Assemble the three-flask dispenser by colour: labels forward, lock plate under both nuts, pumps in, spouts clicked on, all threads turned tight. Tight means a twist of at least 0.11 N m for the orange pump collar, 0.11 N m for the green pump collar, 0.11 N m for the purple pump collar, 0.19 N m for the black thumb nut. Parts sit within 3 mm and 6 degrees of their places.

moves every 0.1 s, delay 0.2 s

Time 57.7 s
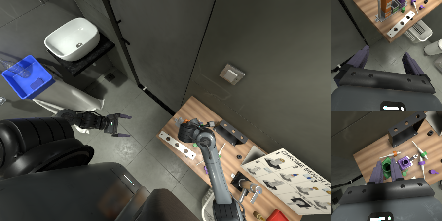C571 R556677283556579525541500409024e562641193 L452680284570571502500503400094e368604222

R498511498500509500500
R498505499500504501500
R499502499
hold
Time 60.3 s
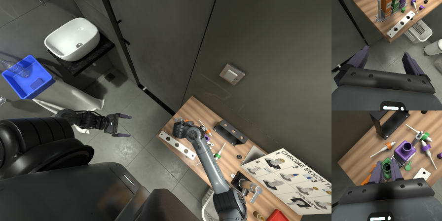C571 R554697281560579513521500402028e563638202 L451680284570571502500503400094e368604222

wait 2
R497494500 L506503498500501500472
R496487498500499500500 L514506495500503500500e500506509
R500479494499492500500 L526511491499506499500e494506525
R507474488499483500500 L536516488499508499500e492508540
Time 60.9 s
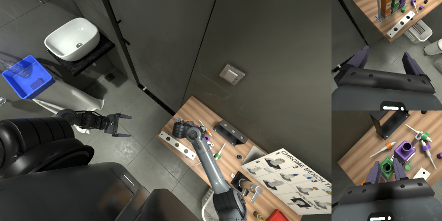C571 R554696281560579513521500402037e562638201 L452680283570571502499503400094e368605222

R517477484498475501500 L544519485499510499500e496515548
R525482481498469501500 L546521484499510499500e504521549
R526486483498470500500 L542519486500509499500e510522543
R523490484498473500500 L537517487500508499500e514522535
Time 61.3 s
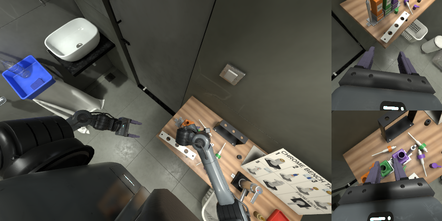C571 R556686276555580525543499410037e567640190 L467687278571570492488502401066e366610238

R519494485497475501500e570435489 L533515488499508500500e517522531
R522498482497477501500e560430479 L534514488499508500500e520522529
R521501482497477502500e545436472 L533515488500507499500e522521527
R522502481497475502500 L534516488499508499500e527522527
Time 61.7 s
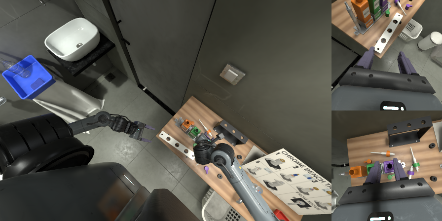C571 R566681269540581543577496436037e595619182 L484695272570569483475501403066e372620255

R525503479498470502500 L541518487499509499500e535525530
R529504477498467501500 L547520485499510499500e542526532
R530503474498465501500 L548522482499511499500e548525531
R530500474498465502500 L546521484499511499500e550521528
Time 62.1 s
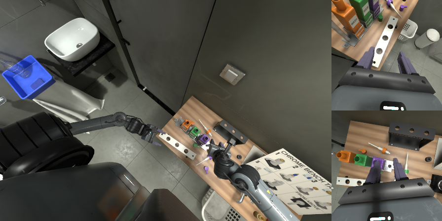C571 R576682260520584551595496471037e610596167 L501703267568568473463501407066e385630267

R530498473498465502500 L542519485499510499500e549516525
R529497473498466501500 L535516488499508499500e543511520
R526496474498469501500 L524511492500506500500e531506513
R522496477498473501500 L513506495500503500500e518502508
